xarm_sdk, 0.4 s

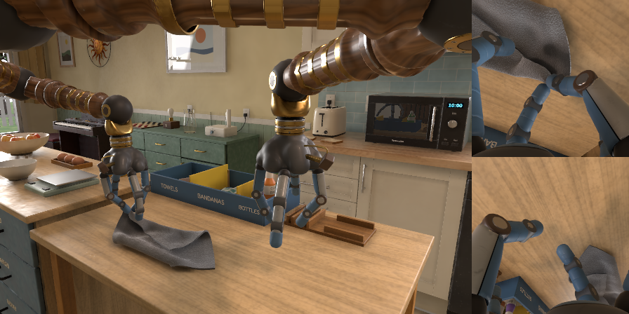R 527 -350 151, 0 -1 -100, -36 93 -1, 35, tips 0 -27 179, 138 0 162, 0 27 179, -139 0 161. L 472 136 72, 0 -8 -100, -96 27 -2, 1, tips 0 5 176, 75 0 179, -1 -15 178, -139 0 161. Base. Camera -70 -678 437, 77 60 -23, 61 -79 0
right.set_servo_cartesian([527.0, -350.2, 150.5, -179.6, 0.0, -158.8])
right.set_gripper_position(152)
right.move_thumb(0.0, -27.4, 178.7)
right.move_index(137.7, -0.1, 161.8)
right.move_middle(-0.1, 27.3, 179.1)
right.move_ring(-139.3, -0.2, 161.1)
left.set_servo_cartesian([472.3, 135.6, 71.8, -179.0, -4.2, -105.9])
left.set_gripper_position(4)
left.move_thumb(0.0, 5.3, 175.6)
left.move_index(74.6, 0.2, 178.8)
left.move_middle(-0.9, -15.1, 177.5)
left.move_ring(-139.0, -0.2, 161.4)
base.move(0.0, 0.0, 0.0)

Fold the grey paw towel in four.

right.set_servo_cartesian([514.1, -266.7, 142.5, -179.7, -0.3, -154.5])
right.set_gripper_position(153)
right.move_thumb(0.0, -27.5, 178.7)
right.move_index(138.2, -0.1, 161.7)
right.move_middle(-0.1, 26.9, 179.1)
right.move_ring(-139.0, -0.2, 161.6)
left.set_servo_cartesian([472.6, 143.1, 73.6, -177.9, -8.0, -105.5])
left.set_gripper_position(0)
left.move_thumb(0.0, -4.8, 168.9)
left.move_index(74.3, 0.2, 179.0)
left.move_middle(0.2, -2.1, 170.4)
left.move_ring(-139.1, -0.2, 161.4)
base.move(0.0, 0.1, 0.0)
